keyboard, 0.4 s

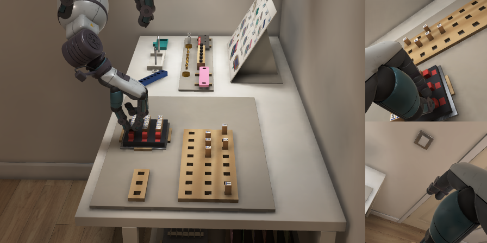R -133 245 900, 0 100 0, 98 0 -21, 119, tips 21 -14 152, 30 130 154, 6 130 155. L -150 694 1359, 1 100 1, -100 1 -6, 0, tips 21 -46 153, 24 -70 155, 9 -55 93. Camera 768, 0 45 89, 100 1 0

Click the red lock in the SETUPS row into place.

R> a1 r1 L> a16 r51 w27 z8 thumb 0 10 0 index -1 -10 0
